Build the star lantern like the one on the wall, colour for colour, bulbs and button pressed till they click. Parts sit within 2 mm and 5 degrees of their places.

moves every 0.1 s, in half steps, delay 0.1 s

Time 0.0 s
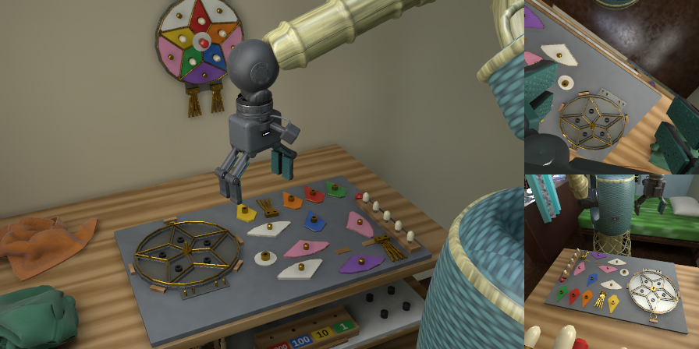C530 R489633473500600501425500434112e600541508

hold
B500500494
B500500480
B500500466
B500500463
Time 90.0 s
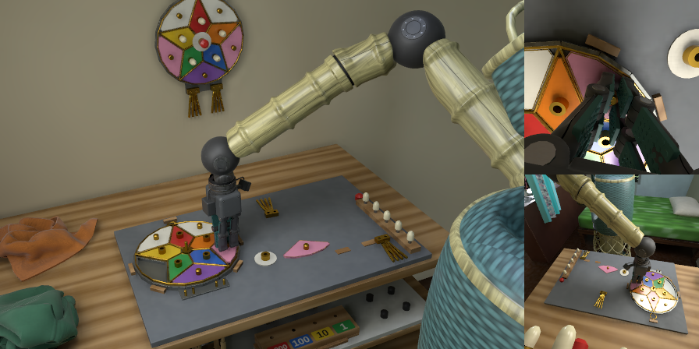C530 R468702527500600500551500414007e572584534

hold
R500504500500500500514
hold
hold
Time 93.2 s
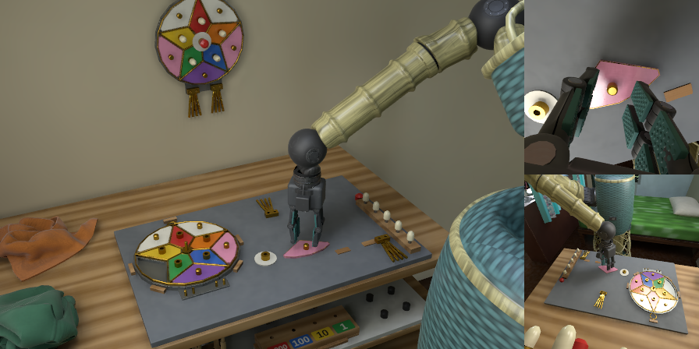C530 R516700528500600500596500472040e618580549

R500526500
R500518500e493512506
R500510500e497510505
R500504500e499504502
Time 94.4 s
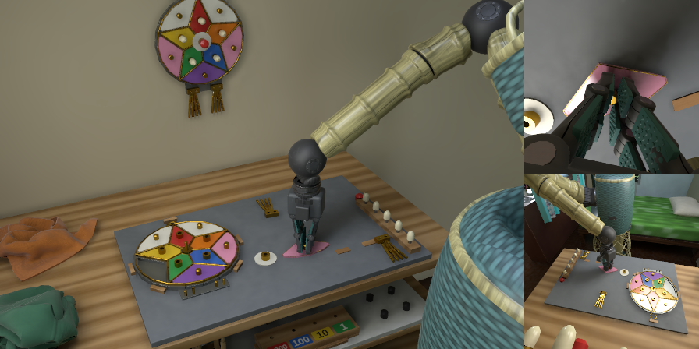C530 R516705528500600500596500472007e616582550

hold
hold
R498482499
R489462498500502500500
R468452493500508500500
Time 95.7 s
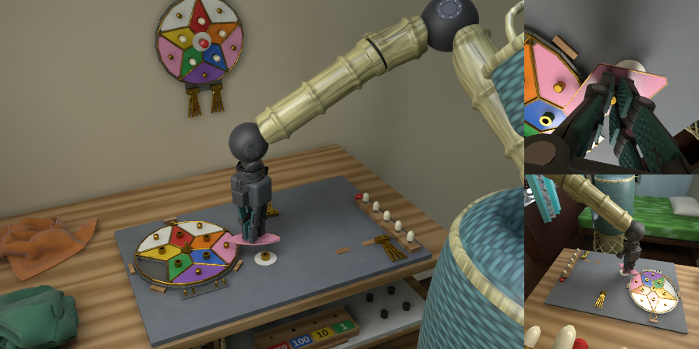C530 R482691521501600500575499434007e587577537

R390500479500552502500e403512447
R390502479500552502500e405518447
R392504478500548500500e407524446
R392504478502544500500e409532446
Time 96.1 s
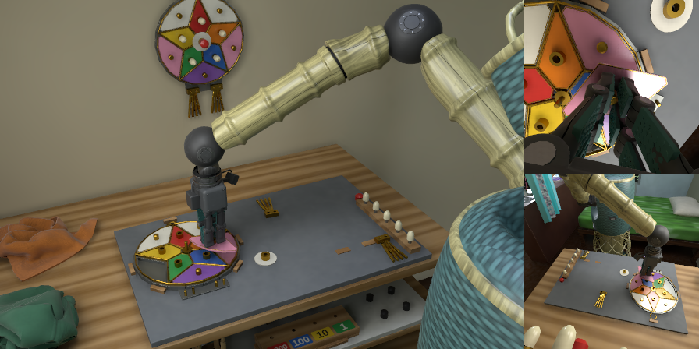C530 R455691515500600500540499408007e561581523

R393506480502542501500
R403508482500534502500
R416510485500524502500
R436514489500516502500
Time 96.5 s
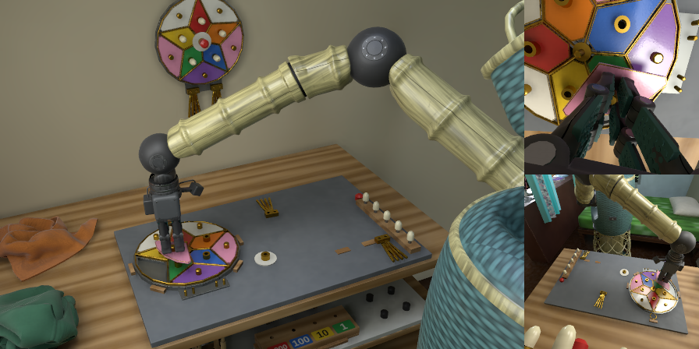C530 R436692511501600500516500401007e547588514

R453516493502508501500
R477510497
hold
hold
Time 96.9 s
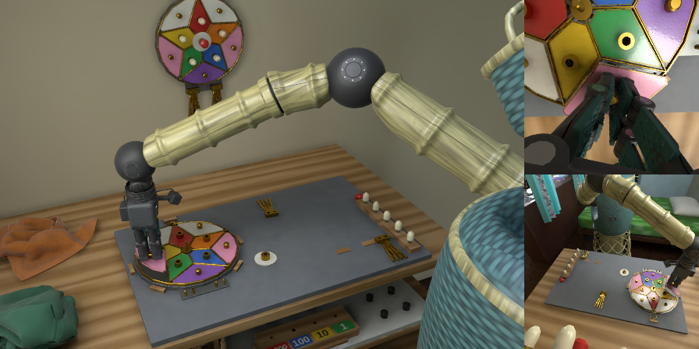C530 R425695508500600500509500400007e538594508

hold
R500510500500502500500
R498518500
R498522500
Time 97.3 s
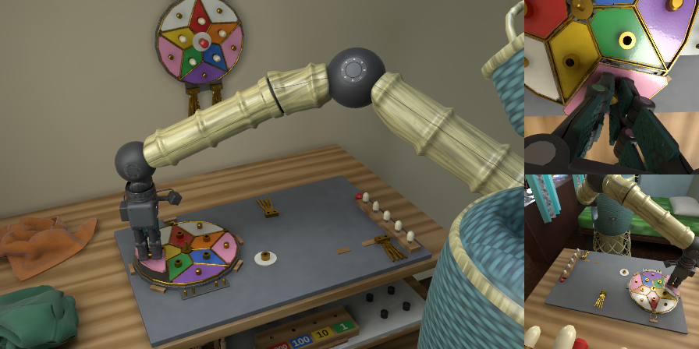C530 R425695509500600500508500400007e538594508

R498520500
R500518500
R500516500e500512508
R502514500
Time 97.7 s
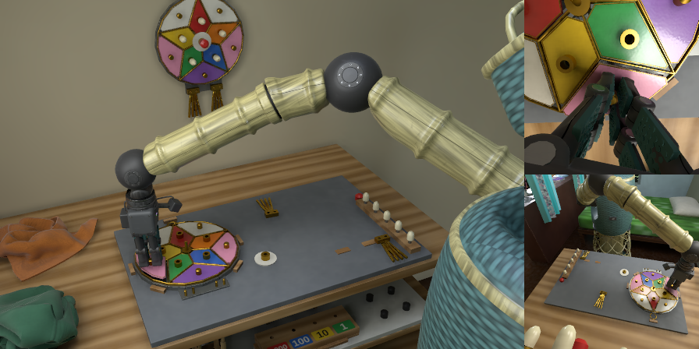C530 R425699509500600500508500400007e537597508

R502512501
R500512502
R500508502
R500506502500500500500
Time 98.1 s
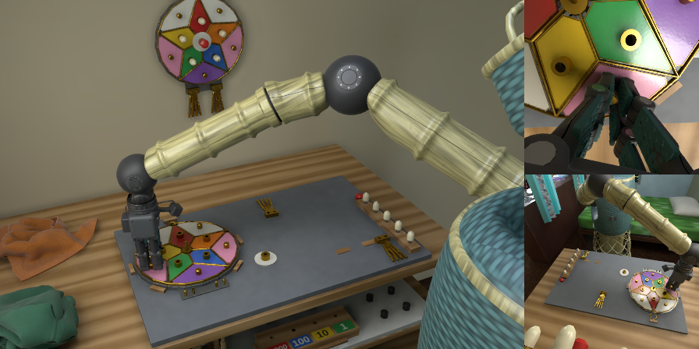C530 R425702508500600500508500400007e537598510

hold
hold
R500506502500500500514
hold
hold
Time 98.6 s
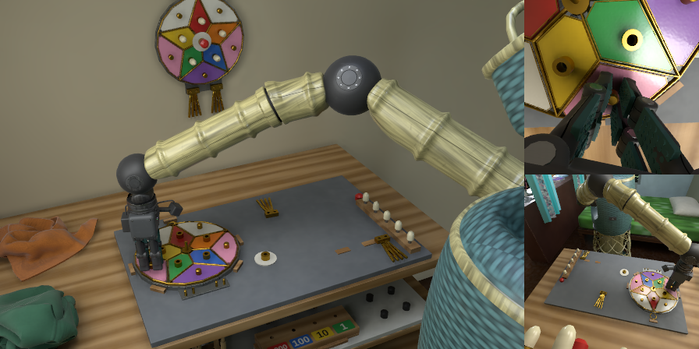C530 R425702509499600500508500400019e537599510

hold
hold
hold
R501486498
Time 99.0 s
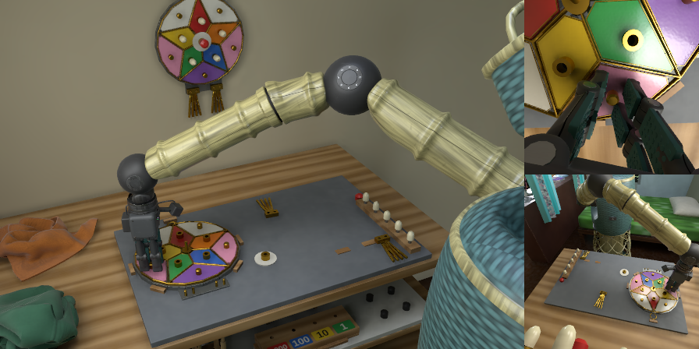C530 R425702509499600500508500400020e537599510

R504468501500500498530
R521458518500494500500
R541462535500486500500
R562472555500470500500
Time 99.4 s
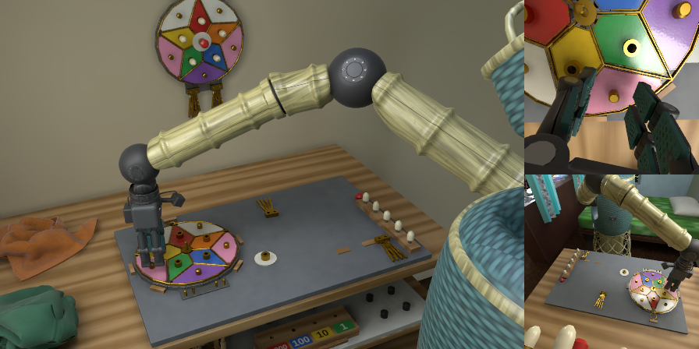C530 R428696511500600500511500401052e539595510

R575480564500456500500e571478565
R578488568500446500500e577490574
R578494568500440500500
R573498565500438500500
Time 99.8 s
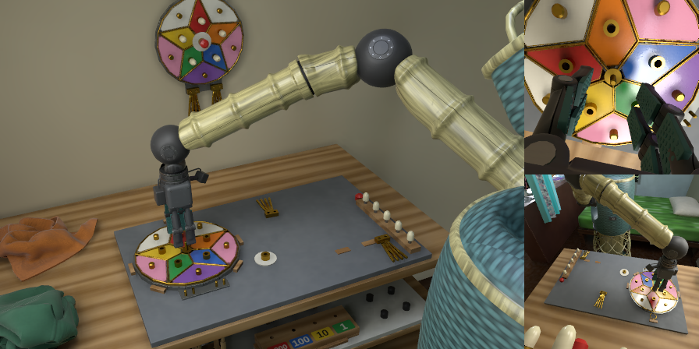C530 R443692525499600501544501410052e554590523

R570498560500438500500
R567498558500438498500e569512558
R565500558500438498500e569518556
R565500557500438500500e570516551
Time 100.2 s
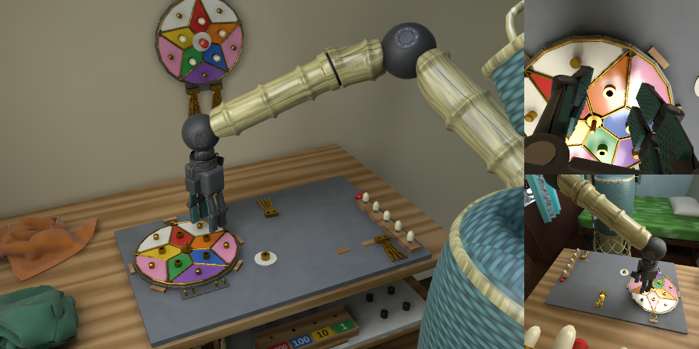C530 R458692538500600500580500440052e570590536

R565500557500438500500e571516547
R567500558500438500500e573518546
R570502561500438500500e574520544
R575504566500438500500e578520543
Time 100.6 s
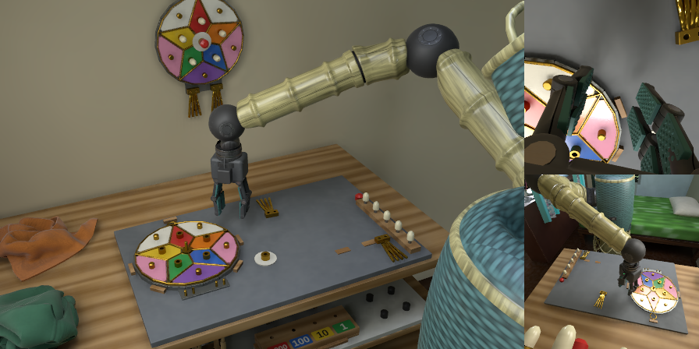C530 R473692551500600500598501482052e585594547

R576504568500442500500e579522539
R571506563500452500500e573520532
R562508555500462500500e562520526
R549512540500476500500e545514518
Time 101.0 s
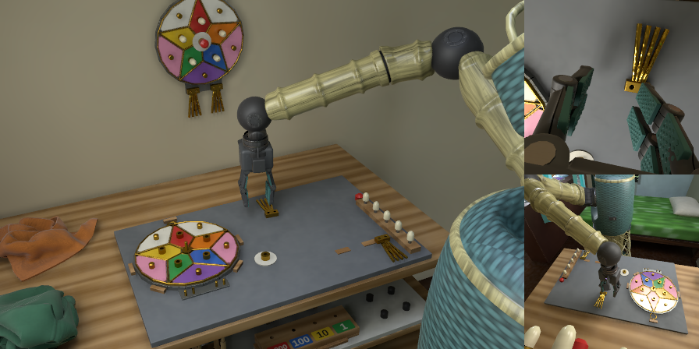C530 R490693567499600500597501524052e605600557

R534514529502488500500e529512511
R516510515
R505504505
R500500500500500498500
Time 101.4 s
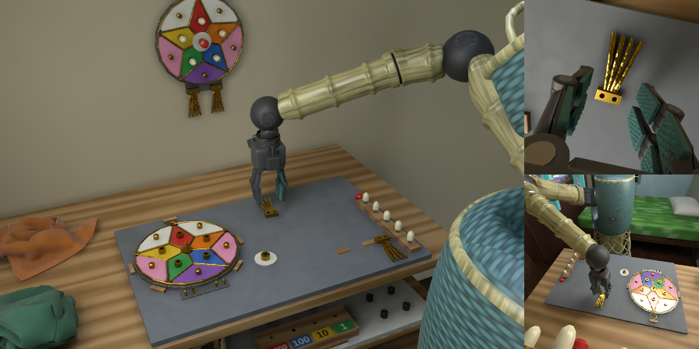C530 R494696571499600500596501529052e609601559

hold
R500498498500500500500
R500498498
R500500500
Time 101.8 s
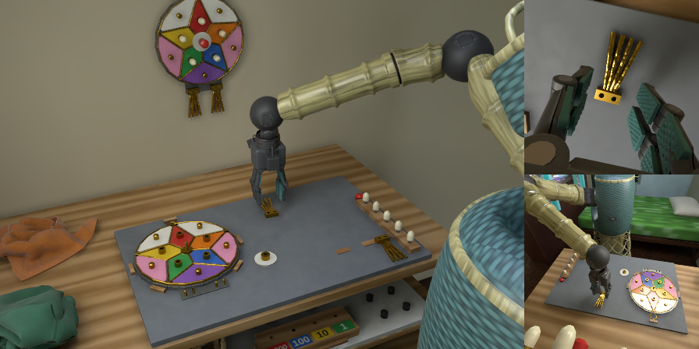C530 R495695571500600500596500529052e609601559

R500510498502500500500
R499520496504502501500
R499526496
R501530498502502501500
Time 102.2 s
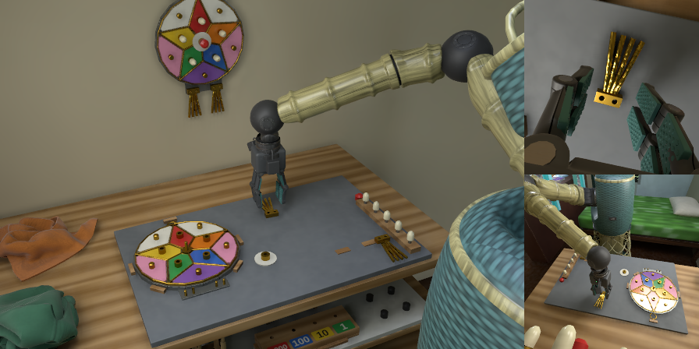C530 R494698570499600502596500529052e609601559

R502530500
R500524500
R498516500
R500512500
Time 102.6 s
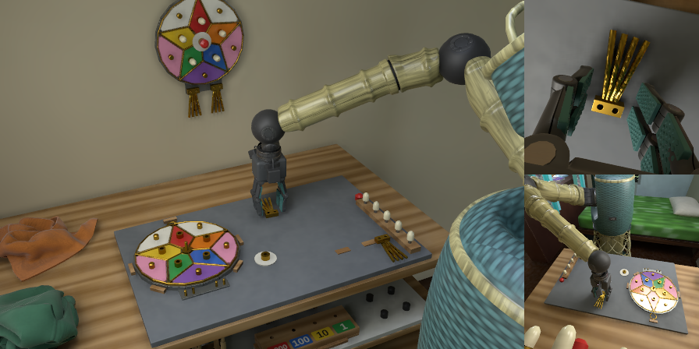C530 R494704570499600503596500528052e608603559

hold
hold
R500498498502500500481
hold
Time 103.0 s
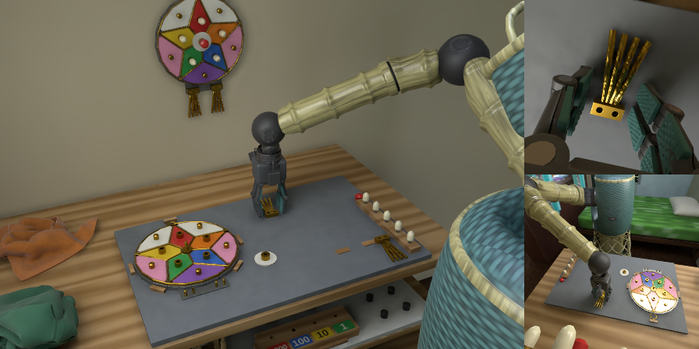C530 R495705570499600503596500528051e608604559

R500500500500500500500
hold
R500500500
hold
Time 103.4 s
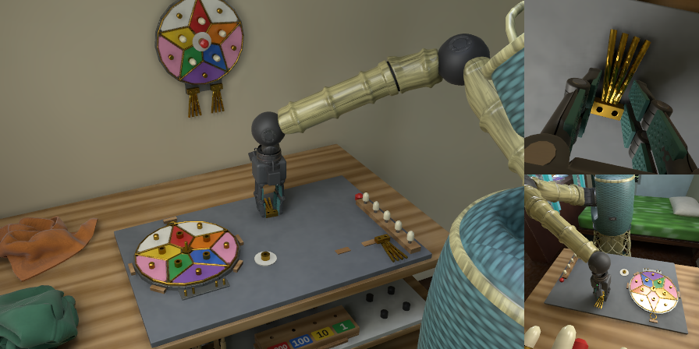C530 R495705570499600503596500528034e607603559

hold
Re506516509
Re514536517
Re517546521
Re517546519
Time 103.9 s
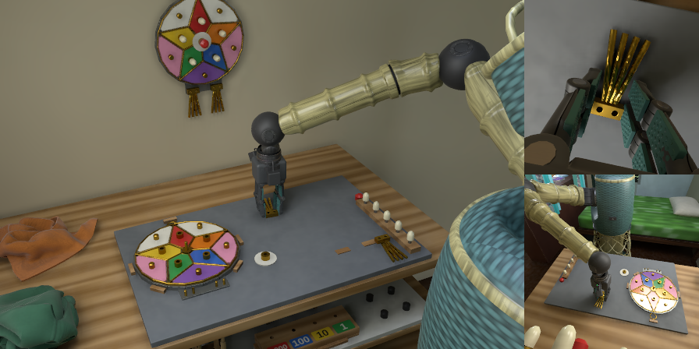C530 R495705570499600503596500528034e609607561

Re515550519
R498500500e514550517
R498492500e511538512
R500476498e507512504
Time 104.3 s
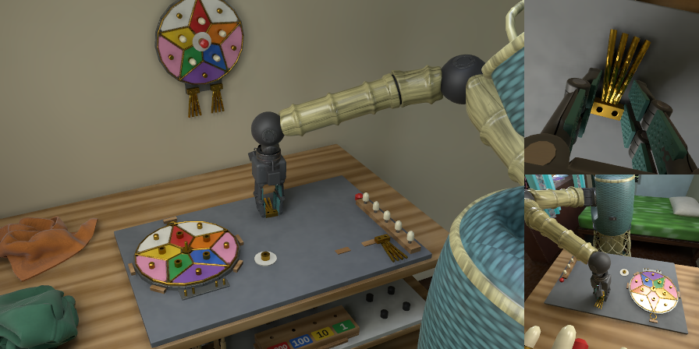C530 R494705570499600503596500528034e612617565

R494462485500506500500e503486497
R485454464500518500500e487472491
R477460446500534500500e474466486
R470468435500548498500e467466483
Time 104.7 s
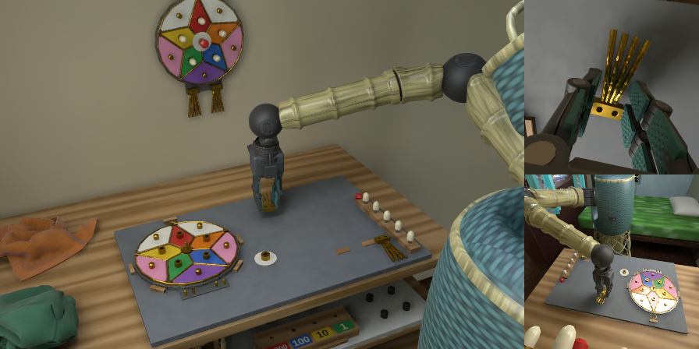C530 R492697565499600503598500519034e612616565

R469474429500556498500e458468481
R469484429500558500500e460470481
R472488433500560500500e462470480
R475490436498560500500e462474480
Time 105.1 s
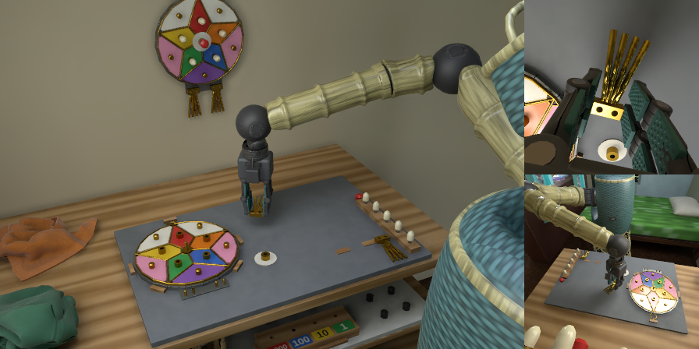C530 R486693551500600503598500478034e604609561

R474492441498560500500e462474480
R474496444498562500500e464474480
R477496446500560500500e464476478
R476498444500560500500e463476476
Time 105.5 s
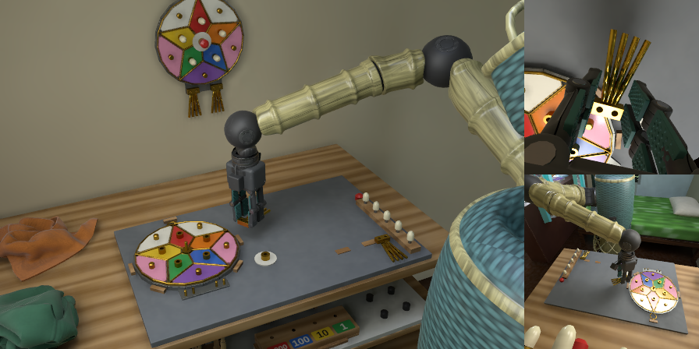C530 R481692538501600502578500437034e597603556

R477496446498560500500e465474475
R477498446498560500500e465474475
R477500448500560500500e465476473
R477498448500562500500e464474471
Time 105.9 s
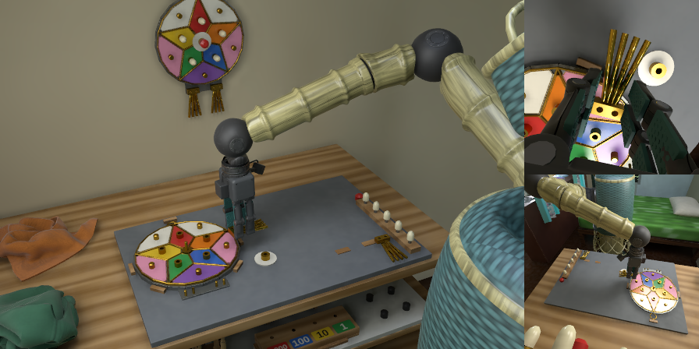C530 R476691526501600501543500410034e589598551

R477498448498560500500e466474471
R477498448498560500500e465472467
R477500448500560500500e463472464
R477500446500560500500e463472464
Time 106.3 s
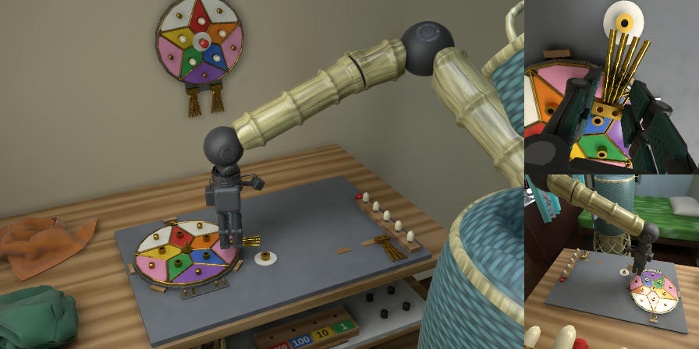C530 R471691515501600500499500400034e581592544

R474500444500560500500e462470460
R474502442500562500500e461470456
R474502442500560500500e460472454
R473502439500560500500e459470450
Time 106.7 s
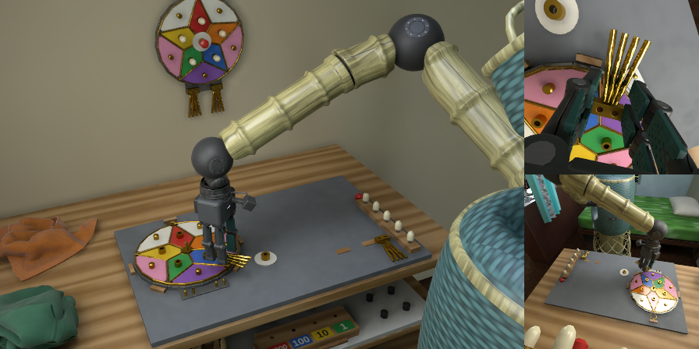C530 R466692503501600500455500411034e573586535

R474504434500560500500e456470445
R471506431500560500500e453472439
R469510429500556500500e452476437
R469514431500550500500e452482437
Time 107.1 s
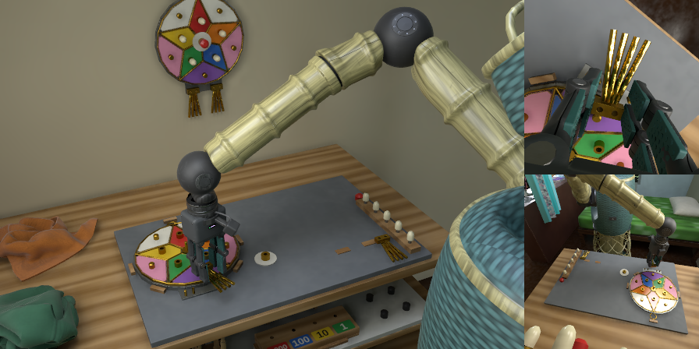C530 R460693489500600500421500439034e563579523

R475518440500540500500e458496452
R481522455500526502500e470512478
R488522474500512502500e480516492
R495514489500504500500
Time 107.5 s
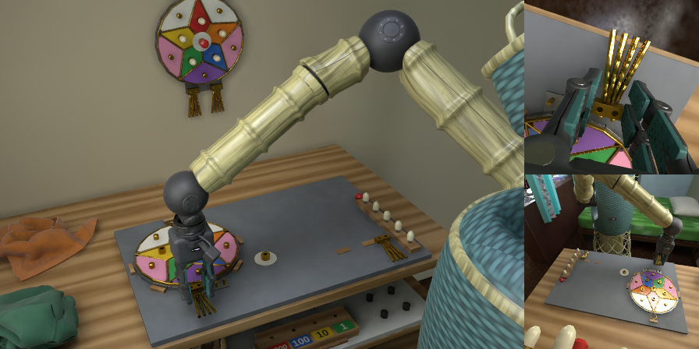C530 R455697477500600500408500461034e554578513

hold
hold
hold
hold
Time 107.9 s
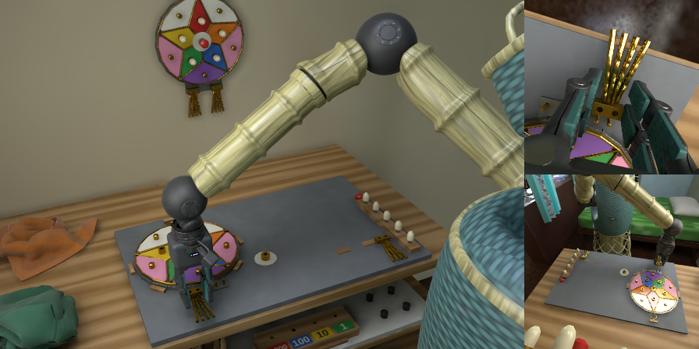C530 R454698477500600500408500461034e552579512

R494500510
R489500521
R486500528
R488502528
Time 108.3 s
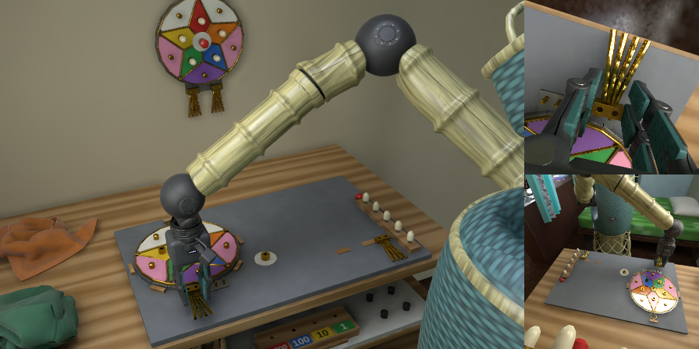C530 R453699480500600500408500461034e552580513

R489502521
R491504514500498500500e498512511
R496504507e498510509
R499506504
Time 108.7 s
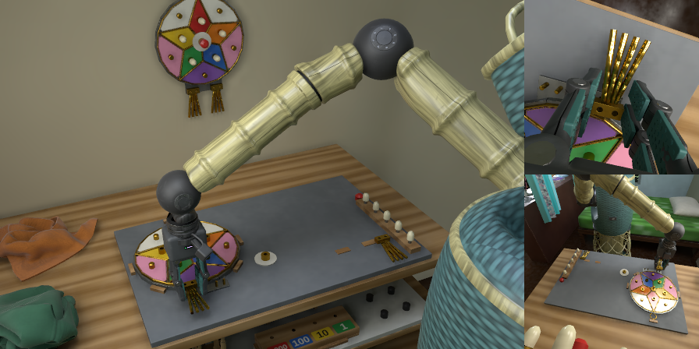C530 R451699484500600500408500461034e552583515

R500508500
R500508498
R500510500
R500512500
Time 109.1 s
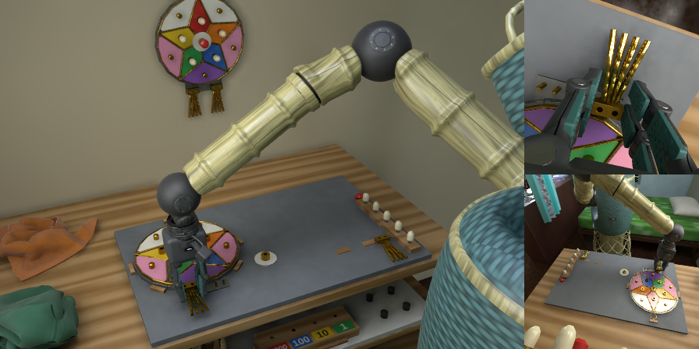C530 R450701484500600500408500461034e551584515

R500514500
R500514500
R500510500
R500506500
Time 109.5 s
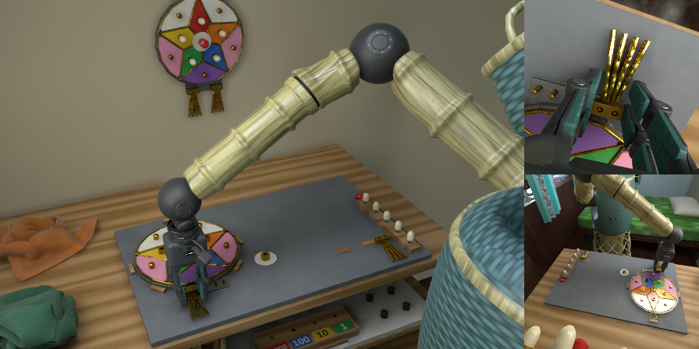C530 R451704484500600500408500461034e550585515

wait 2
R500500500
hold
R500500500500500500513
hold
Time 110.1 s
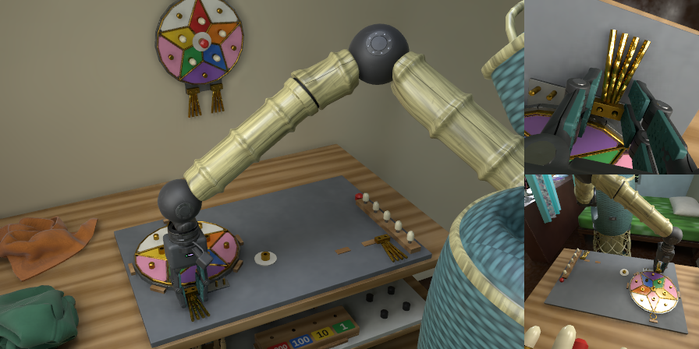C530 R450705484500600500408500461034e550585515

hold
hold
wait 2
R500482500
R504464501500500500481e515486505
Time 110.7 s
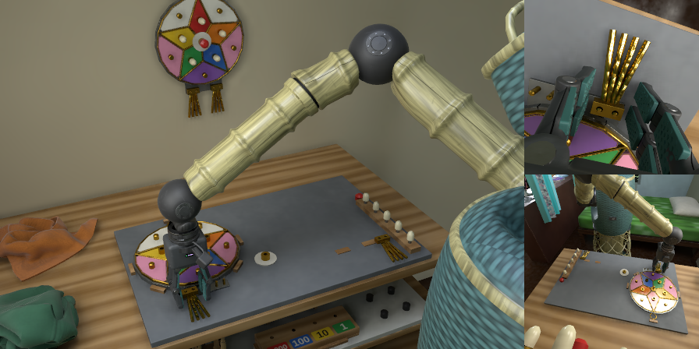C530 R450704484500600500408500461047e550585515

R523456509500498500500e534476514
R546460520500492500500e551468523
R570468528500484500500e568468537
R587478537500476500500e581472547
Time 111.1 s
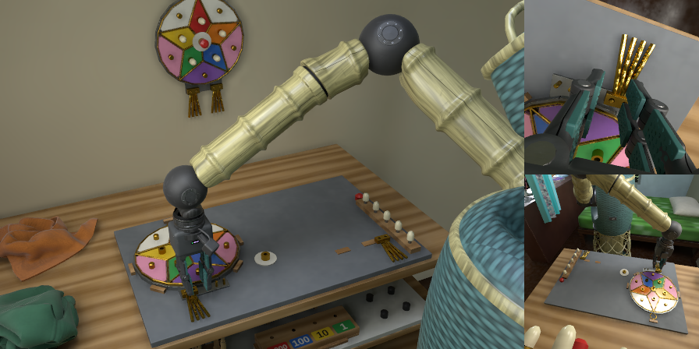C530 R455697486500600500409500458028e557580518

R596486541500470500500e587478553
R597490543500466500500e589486553
R596492539500464498500e589492553
R591496538500464498500e586498550
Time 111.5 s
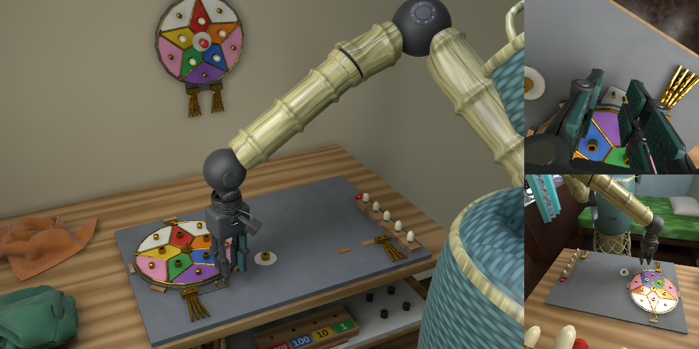C530 R475693495499600500420499440028e575575528

R587498537500464498500e585502546
R584500535500464498500e584506542
R580498534500462500500e583508540
R578498535500462500500e583510538
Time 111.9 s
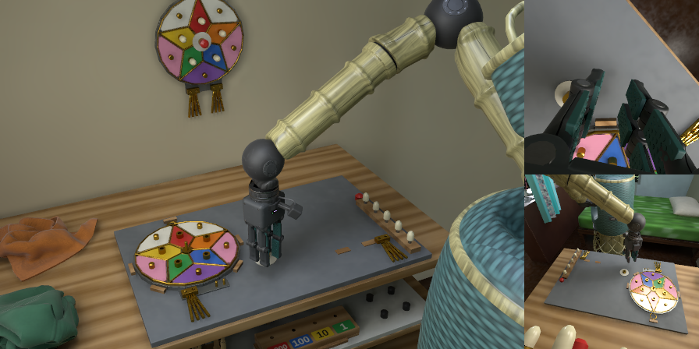C530 R494692503499600500438500421028e593575538

R578500535501464498500e582512534
R578500535501464498500e584514532
R580500532500464500500e587516529
R580500532500464500500e590518526
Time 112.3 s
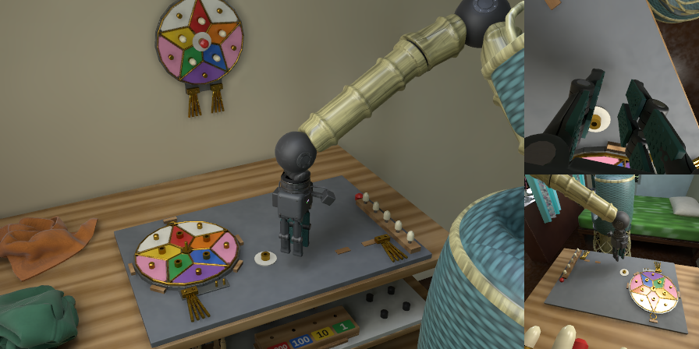C530 R511692511499600500462500407028e612578546

R582502534500464498500e592522523
R583502536501464498500e595524521
R587502539502464500500e603526517
R592502540500464500500e612530512
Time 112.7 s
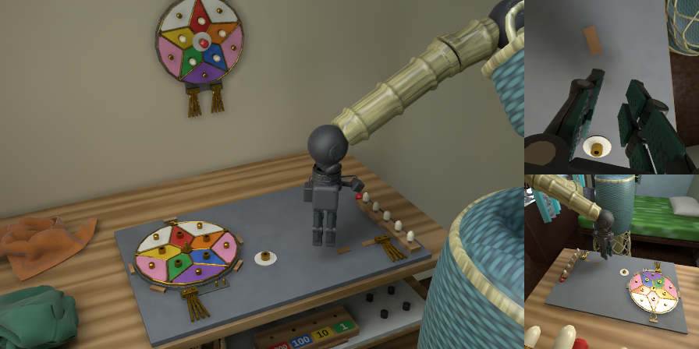C530 R528692518499600500489500401028e633582552

R594504539500466498500e615534508
R592506540500468498500e613536502
R584506535501474498500e604534498
R573508530502482500500
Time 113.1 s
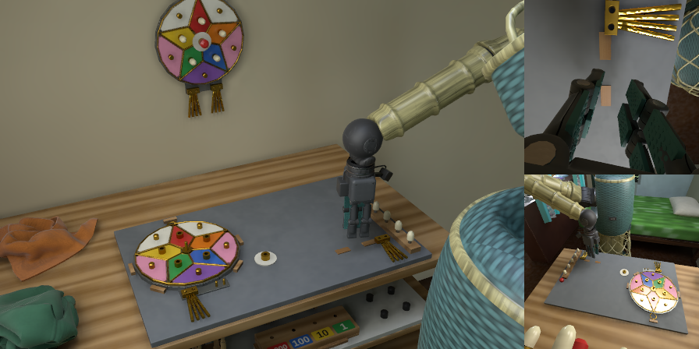C530 R548693527499600500514500401028e658590553

R555512524500490500500
R539512517500494498500
R521508509
hold
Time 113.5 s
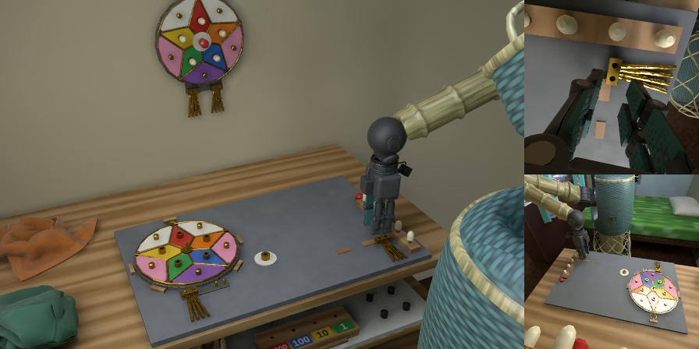C530 R561695533499600500524500403028e673596552

hold
hold
R500508502500492500500
R500518502498486499500
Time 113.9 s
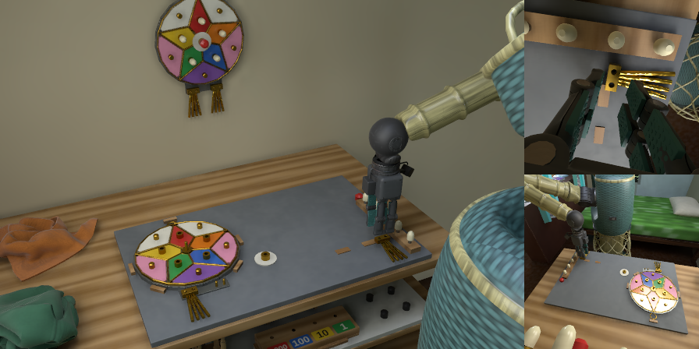C530 R562696533500600500524500403028e674596552

R500526502496486499500
R498528500496488499500e493520512
R500528500e495520512
R500524500500498500500
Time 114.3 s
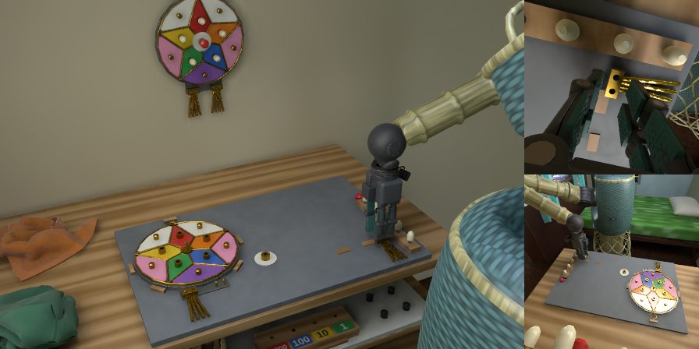C530 R562701534501600497534497406028e673599554

R500516498
R500510498
hold
hold
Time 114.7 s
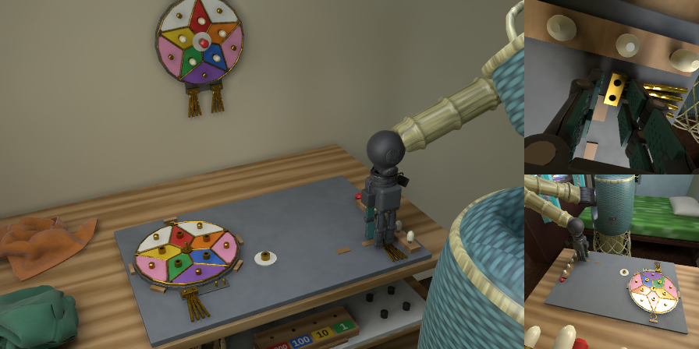C530 R562704534501600497535497406028e672601555

R500504498500500500485
hold
hold
hold
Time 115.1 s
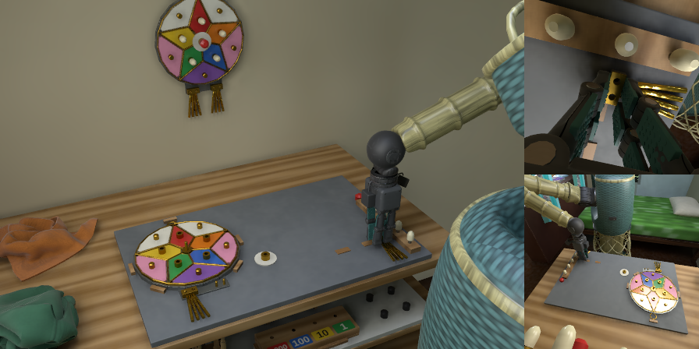C530 R562705533501600497535497406015e671601555

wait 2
R492490502
R484480500
R468482495504500501500
R456494490507500503500e452484507
